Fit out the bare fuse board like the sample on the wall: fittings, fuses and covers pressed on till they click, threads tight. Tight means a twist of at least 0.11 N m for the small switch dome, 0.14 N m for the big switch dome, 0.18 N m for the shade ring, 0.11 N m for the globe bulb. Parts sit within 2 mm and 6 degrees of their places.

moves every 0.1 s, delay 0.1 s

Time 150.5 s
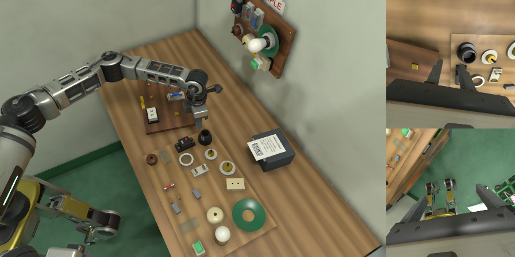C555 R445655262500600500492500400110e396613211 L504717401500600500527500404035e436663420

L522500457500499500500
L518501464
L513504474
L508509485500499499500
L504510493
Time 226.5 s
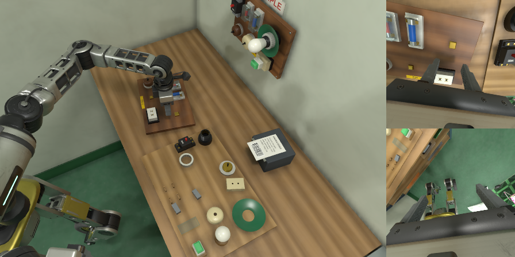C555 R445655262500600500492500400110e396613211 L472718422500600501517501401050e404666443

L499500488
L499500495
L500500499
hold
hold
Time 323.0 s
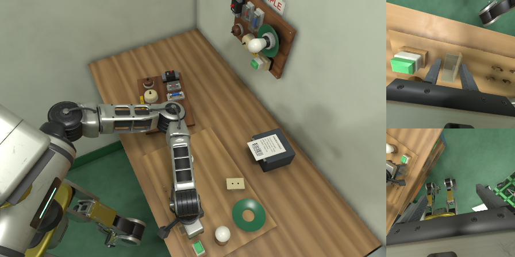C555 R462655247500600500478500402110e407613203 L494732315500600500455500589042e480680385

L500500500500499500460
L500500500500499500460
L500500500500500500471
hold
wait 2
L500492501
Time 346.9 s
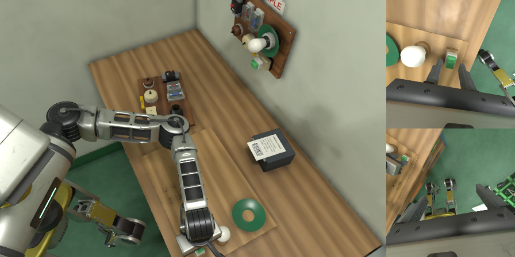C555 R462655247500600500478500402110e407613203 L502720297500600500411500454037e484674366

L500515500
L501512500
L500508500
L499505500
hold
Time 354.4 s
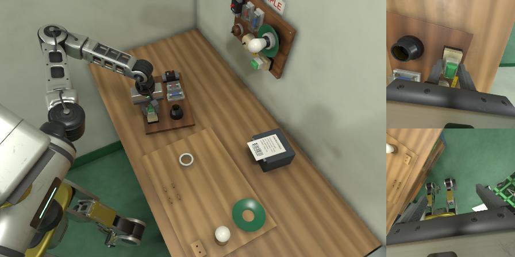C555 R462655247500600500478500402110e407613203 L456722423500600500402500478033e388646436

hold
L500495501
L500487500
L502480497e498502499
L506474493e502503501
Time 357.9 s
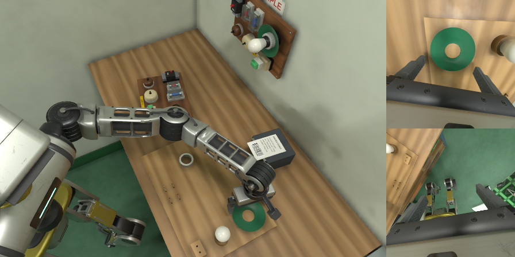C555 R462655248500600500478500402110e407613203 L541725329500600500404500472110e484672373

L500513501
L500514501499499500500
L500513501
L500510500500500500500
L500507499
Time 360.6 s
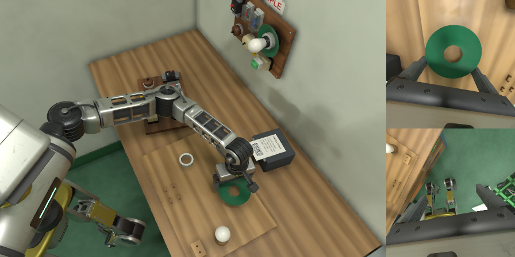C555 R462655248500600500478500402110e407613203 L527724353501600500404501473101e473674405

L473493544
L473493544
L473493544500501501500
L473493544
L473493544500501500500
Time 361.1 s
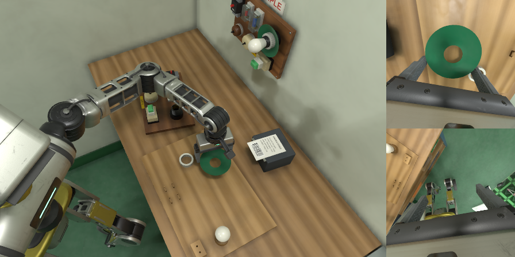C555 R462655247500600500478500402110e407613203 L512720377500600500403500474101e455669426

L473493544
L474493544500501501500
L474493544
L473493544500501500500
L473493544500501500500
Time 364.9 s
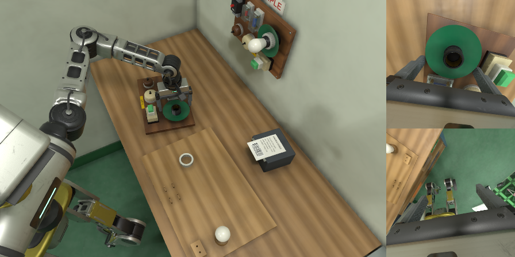C555 R462655247500600500478500402110e407613203 L479725433500600500403500477110e410650440

L500499500
L500492500
L500483499
L501476493500499500500
L504475483500498500500
L508484468500495500500
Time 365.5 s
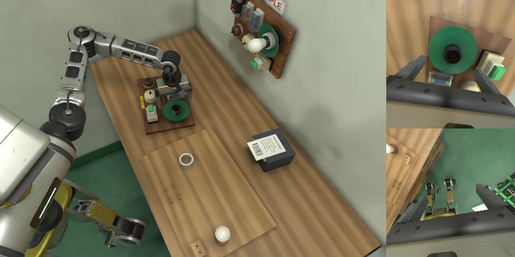C555 R462655248500600500478500402110e407613203 L479717430500600500403500476110e409650440

L510495454500492501500
L511503449500492501500
L512506449500492500460
L512506448500491500460
L511505448500491500462
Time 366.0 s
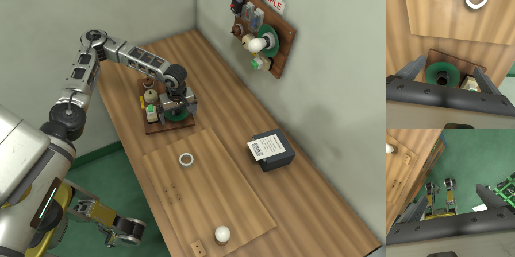C555 R462655248500600500478500402110e407613203 L485716405500600500407500463087e425656439

L511506449500492500500
L511506451499492500500
L510505458499493500500
L508505466500494500500e529510487
L504509479
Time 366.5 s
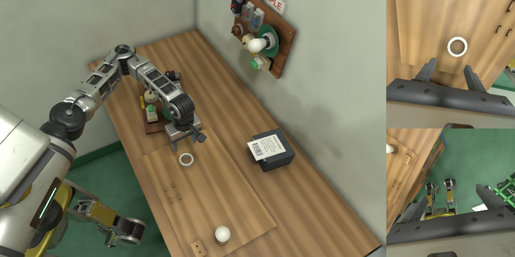C555 R462655247500600500478500402110e407613203 L491719379499600500414500450064e445666432

L502512491
L500509497500499500500
hold
hold
hold
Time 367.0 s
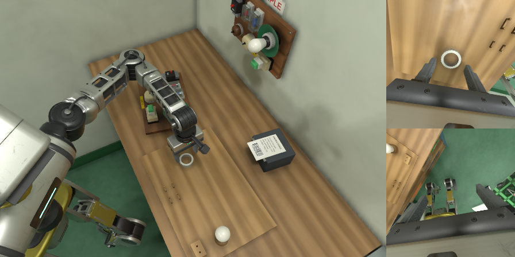C555 R462655247500600500478500402110e407613203 L491723375500600500415500447064e447667431

L500505500
L500510500
L499513500
L499515499
L500514499
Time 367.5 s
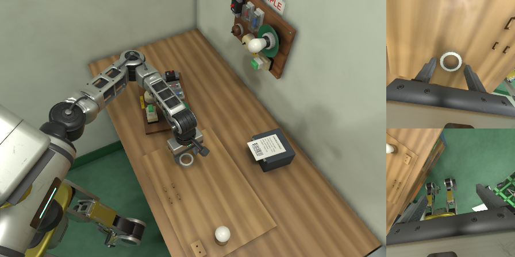C555 R462655248500600500478500402110e407613203 L491728375499600501415500447064e447668431

L500510500
L500506500
L500504500
hold
hold
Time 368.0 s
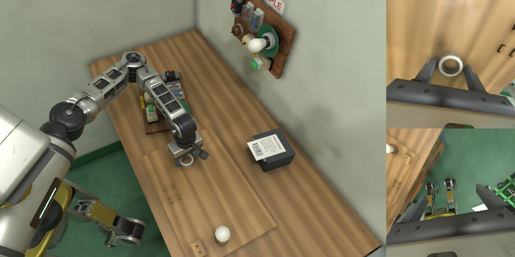C555 R462655247500600500478500402110e407613203 L491731375500600500415500447064e447669431

L500500500499500500495
hold
hold
L500500500500500500495
hold
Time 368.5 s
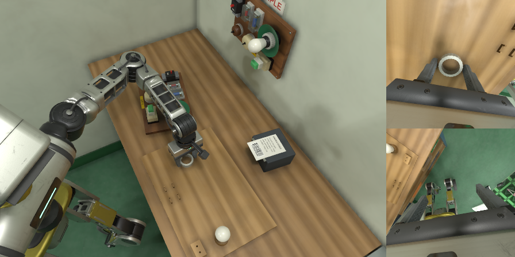C555 R462655247500600500478500402110e407613203 L491731375499600500415499447054e447669431

L500500500501500500495
hold
L500500500500500500495
hold
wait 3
L500491500
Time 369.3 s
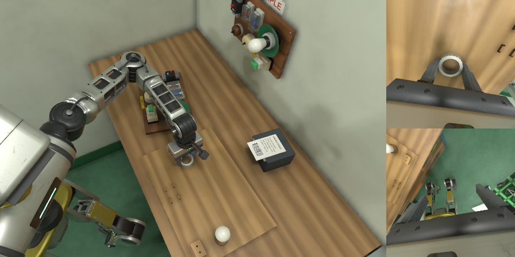C555 R462655247500600500478500402110e407613203 L491731375500600500415500447051e447669431

L500483501500497500500
L499480505500490499500
L498481510500483500500
L497486515500475500500
L496492518500468500500
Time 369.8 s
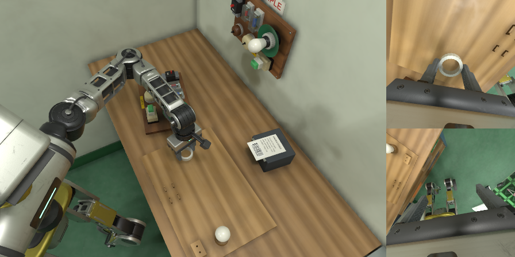C555 R462655247500600500478500402110e407613203 L490722379500600500431500427051e443665433

L496494518500465500500
L496495518500465501500
L496496519500465501500
L496496520500465500500
L496495520500465500500
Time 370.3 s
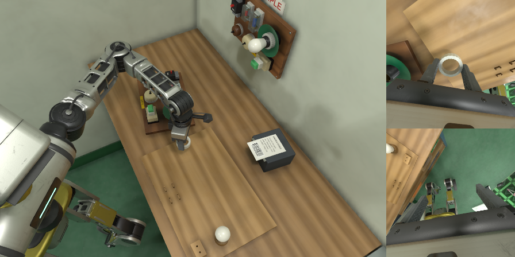C555 R462655248500600500478500402110e407613203 L488719389500600500492500400051e434661437

L496495519500465500500
L496495519501465500500
L496496519501465500500
L496496519500465500500
L496495519500466500500
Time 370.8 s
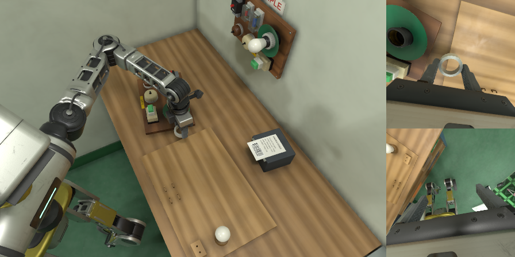C555 R462655247500600500478500402110e407613203 L486717400500600500556500417051e426657439

L496495519500466500500
L496495519500465500500
L496495519500465500500
L496496519500465500500e489498501
L496496519500465500500
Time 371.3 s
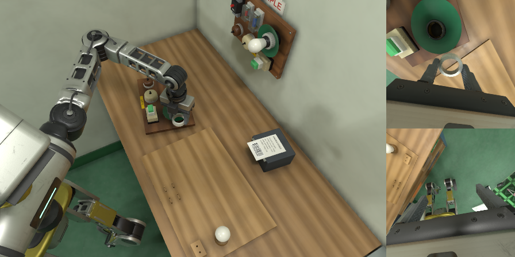C555 R462655247500600500478500402110e407613203 L484714410500600500595500470051e418653440

L496495519500465500500
L496495519500465501500
L496495519500465500500
L496496519500466500500
L496496518500467500500
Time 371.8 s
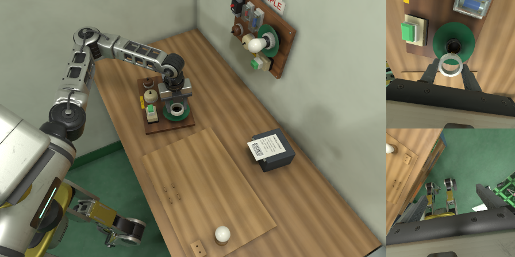C555 R462655248500600500478500402110e407613203 L482712421500600500593500536051e412651440

L497498515500471500500
L497501512500477500500e495501500
L498507508500486500500
L499511504500493500500
L500508501
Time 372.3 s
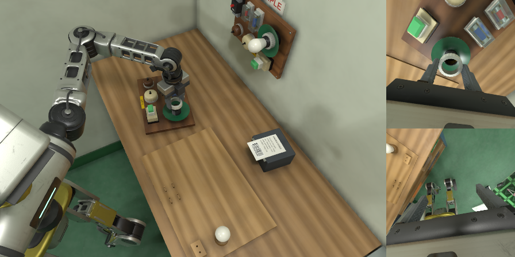C555 R462655248500600500478500402110e407613203 L480714427500600500574500568051e410650440

L500503500
hold
hold
L500503500
L500506500
L500508500
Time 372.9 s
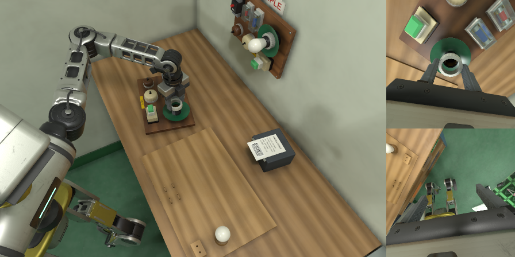C555 R462655247500600500478500402110e407613203 L480715427500600500574500568051e410650440

L500508500
L500506500
L500504500
hold
hold
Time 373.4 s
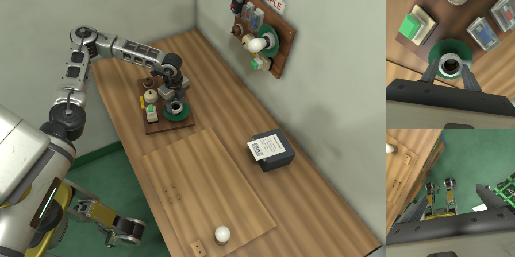C555 R462655248500600500478500402110e407613203 L480719427500600500574500568051e411650440

L500500500
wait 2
L500503500
L500507500
L500508500
L500508500
L500507500
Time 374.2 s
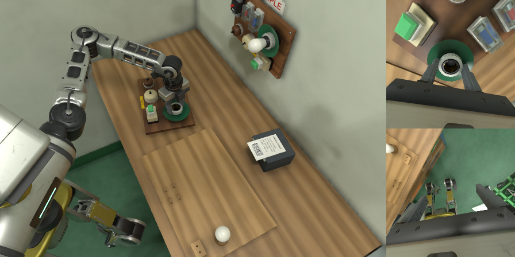C555 R462655248500600500478500402110e407613203 L480721427500600500574500568051e411650440

L500504500500502500500
L500502500500512500500
L500502500500525500500
L500502500500540500500
L500502500500551500500
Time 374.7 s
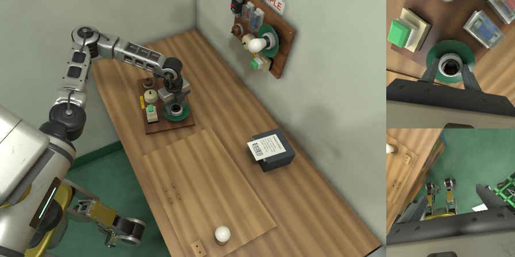C555 R462655247500600500478500402110e407613203 L480723427500600500589500546051e412650440

L500502500500556500500e501502500
L500502500500557500500
L499502500500557500500
L499502500500557500500e501502500
L499502500501556500500
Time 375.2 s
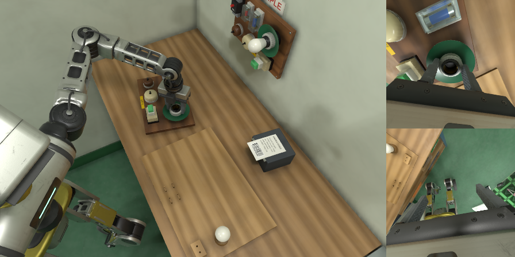C555 R462655247500600500478500402110e407613203 L480723427500600500584500445051e412651440

L500502500500556500500
L499502500500557500500
L499502500500557500500e501502500
L499502500500557500500
L499502500500557500500
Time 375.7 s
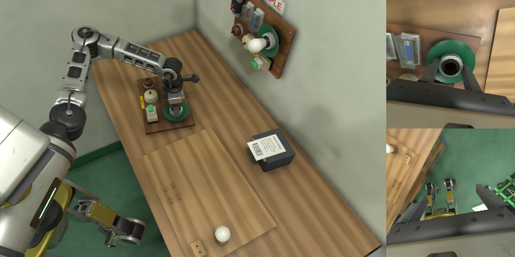C555 R462655247500600500478500402110e407613203 L480723427500600500493500400051e412651440

L499501500501556500500
L499501500501556500500e501503500
L499501500500557500500
L499501500500557500500
L499501500501556500500
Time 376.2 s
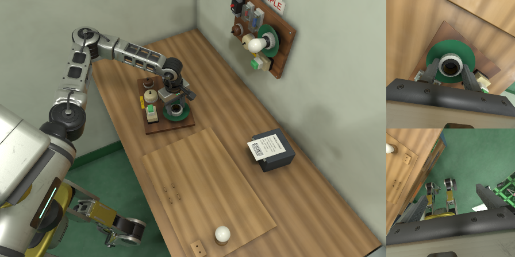C555 R462655247500600500478500402110e407613203 L480723427500600500409500459051e412651440

L499501500501556500500
L499501500500556500500e501503500
L499501500500556500500
L499501500500556500500
L499501500500555500500
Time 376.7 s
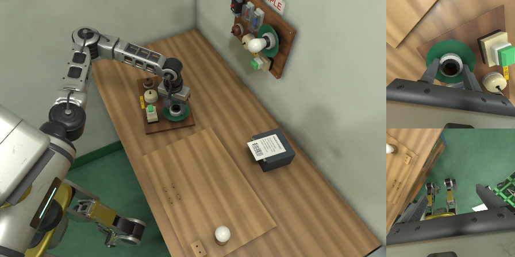C555 R462655247500600500478500402110e407613203 L480723427500600500420500560051e411651440

L499501500500548501500
L499501500500538501500
L499501500500521500500e500502500
L499501500500507500500
hold
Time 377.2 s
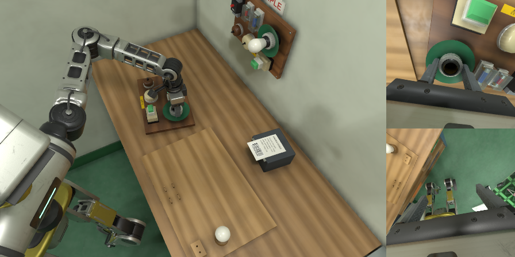C555 R462655247500600500478500402110e407613203 L480723427500600500475500597051e411651440

hold
L499501500500499501510
L499501500500499501506
hold
hold
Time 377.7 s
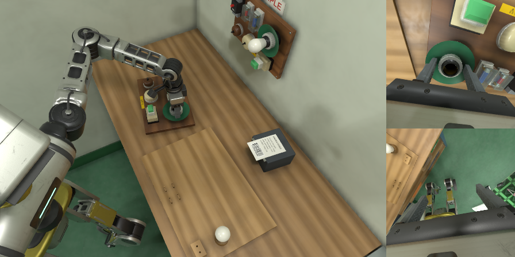C555 R462655248500600500478500402110e407613203 L480723427499600500475500597057e412651440

L501500500500498499500
L501500500500487499500
L500499501500474500500
L500499500500461500500
L500500500500451500500e501501500
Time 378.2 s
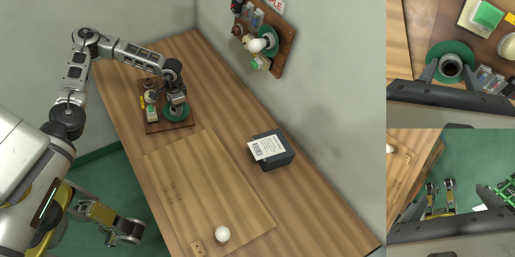C555 R462655248500600500478500402110e407613203 L480723427500600500456500590057e412651440

L500500500500447500500
L500500500499446500500
L500500500499446500500
L500500500500446500500e500501500
L500500500500446500500
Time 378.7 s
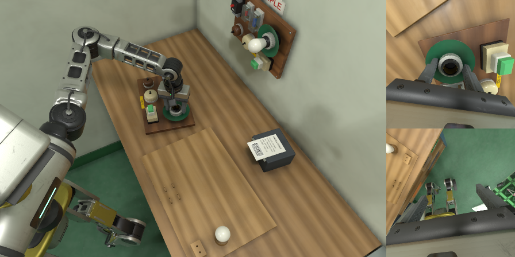C555 R462655248500600500478500402110e407613203 L480723427500600500400500503057e412651440

L500500500500447500500
L500499500500447500500e500501500
L500499500500446500500
L500500500500446500500
L500500500500446500500
